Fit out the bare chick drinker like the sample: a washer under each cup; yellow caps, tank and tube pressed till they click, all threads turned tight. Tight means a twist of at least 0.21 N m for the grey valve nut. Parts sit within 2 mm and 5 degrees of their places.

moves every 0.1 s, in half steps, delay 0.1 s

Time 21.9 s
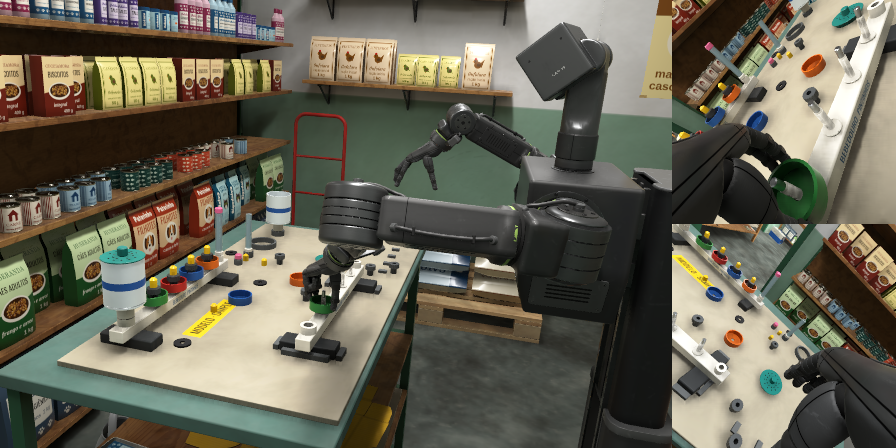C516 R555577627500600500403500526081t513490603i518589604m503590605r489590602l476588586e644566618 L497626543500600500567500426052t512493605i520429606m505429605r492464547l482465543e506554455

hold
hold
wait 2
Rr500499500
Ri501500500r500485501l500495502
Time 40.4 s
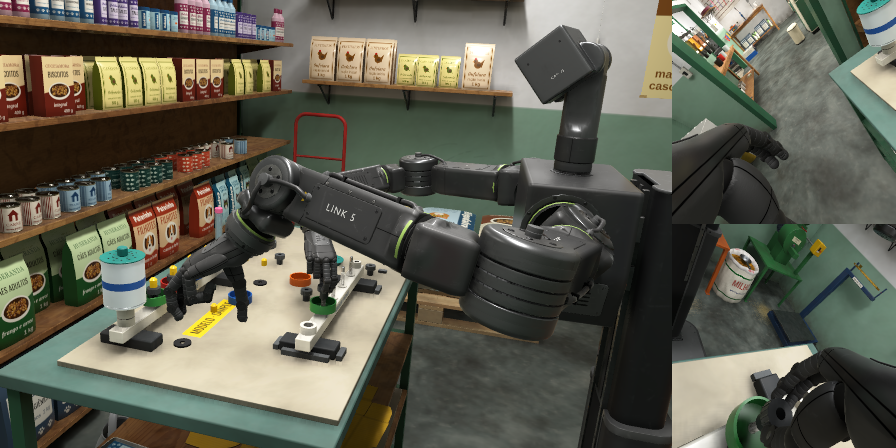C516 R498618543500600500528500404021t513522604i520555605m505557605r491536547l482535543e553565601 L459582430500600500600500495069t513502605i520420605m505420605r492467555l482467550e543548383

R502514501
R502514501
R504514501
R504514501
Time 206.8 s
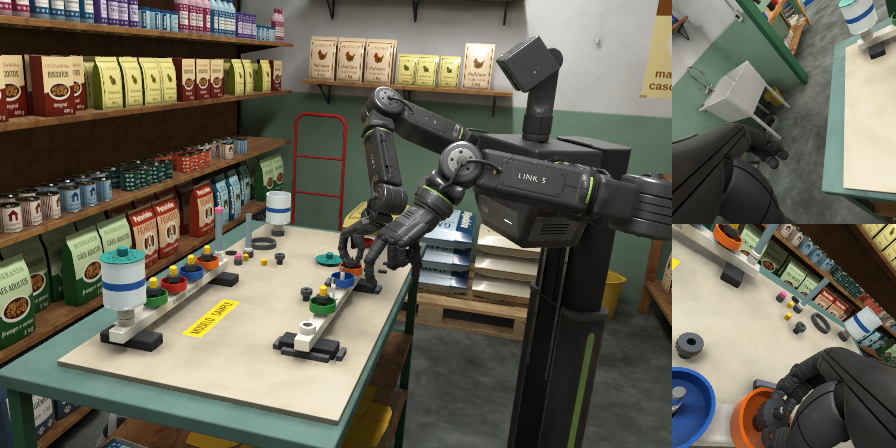C516 R514623601500600500446500584019t512522604i520554605m505552605r491535547l482534543e533530636 L524582471500600500591500542069t513502605i520420605m505420605r492467555l482467550e620548469

R500496500499590502500t506522493m500492497r500501500
hold
R500496500500516500500
hold
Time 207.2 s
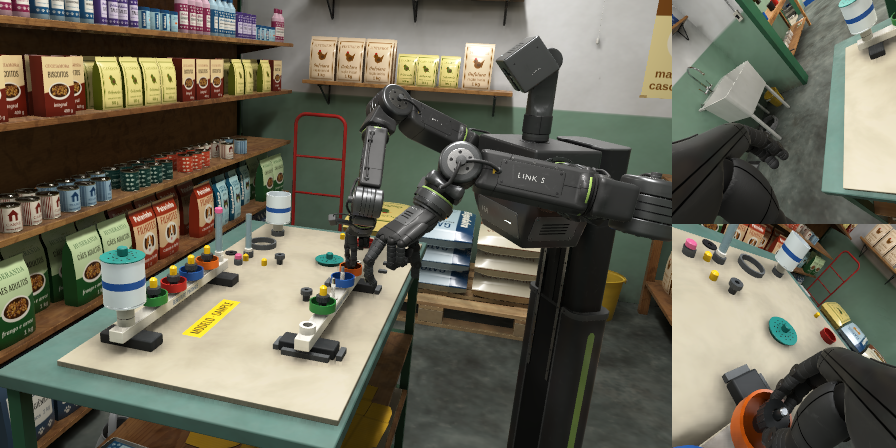C516 R514623601500600500493500600019t511521604i520553605m505552605r492536547l482535543e534529630 L524582472500600500591500541069t513502605i520420605m505420605r492467555l482467550e620549469

hold
Rt506517495i498490496m500493496e504496491
R499496502500492500500t502507499i499496499m500497499
R499496502500458500500t500499500i500501500m500501500e513478490
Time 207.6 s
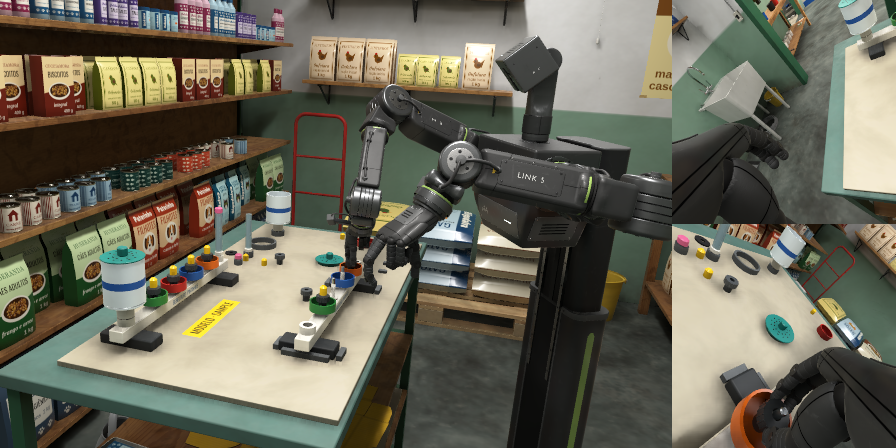C516 R514623601500600500494500600019t511521604i520554605m505552605r492536547l482535543e535529629 L524582472500600500591500541069t513502605i520420605m505420605r492467555l482467550e620548469

R499496502500416500500t500499500i500501500m500501500
R499498502500382500500t500498500i500501500m500501500
R500498500500366500500t500498500i500502500m500502500e498480555
R502498501500362500500t500496500i500505500m500505500r500500501l500500501e479506593
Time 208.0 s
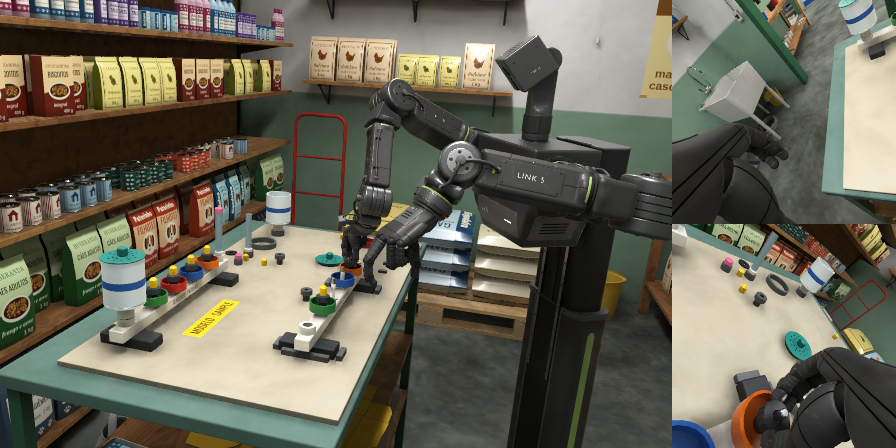C516 R513622601500600500452500587024t511518604i520556606m505555606r492536547l482535543e537523631 L524582472500600500591500541069t513502605i520420605m505420605r492467555l482467550e620548469

R502498501500360500500t501494500i500507500m500509500r500499504l500499502e473520620
R502500501500360500500t501497500r500499503l501498503e477528631
R503500499498360499500t501500500m500503499r500499505l501499504e482548652
R505498498498362499500r500500503e489576674
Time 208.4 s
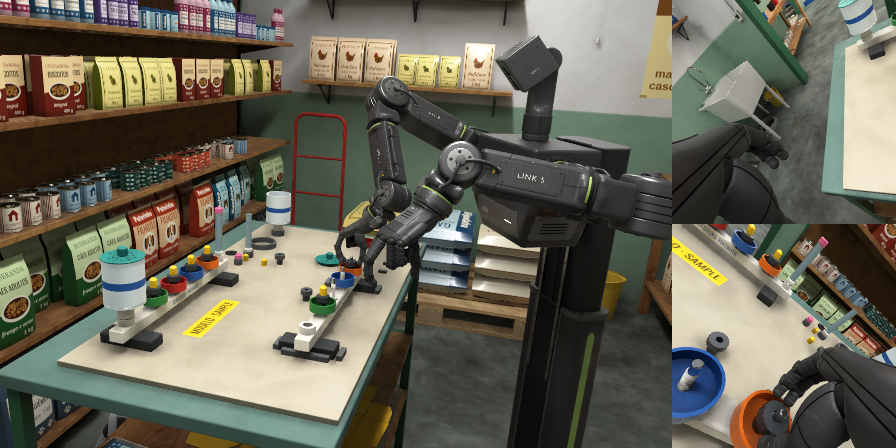C516 R513622601501600501404500528036t512514604i520563606m505563606r492535550l482533545e533527651 L524582472500600500591500541069t513502605i520420605m505420605r492467555l482467550e620549469

R504498500497362501500r500500503l500500502e502596689
R501498503497362501500l500500501e519602679
R500500504497362501500l500500501e530592649
R498500506497368501500r500500501l500500501e532568607
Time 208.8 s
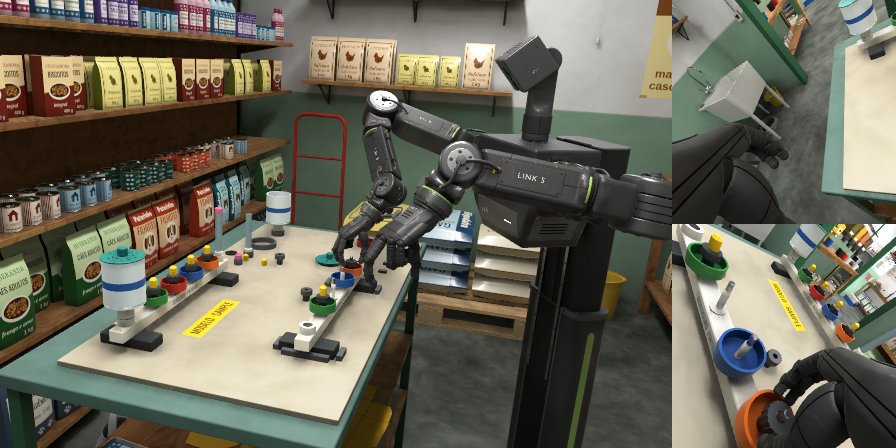C516 R514622600502600501412502453035t512515604i520563606m505563605r492535554l482533548e534541679 L524582472500600500591500541069t513502605i520420605m505420605r492467555l482467550e620548469

R500500504497374501500l500500501e524532561
R499498502496384500500r500499501l500500501e513502527
R498496499495396502500e504516512
R496494499496404500500e498550512
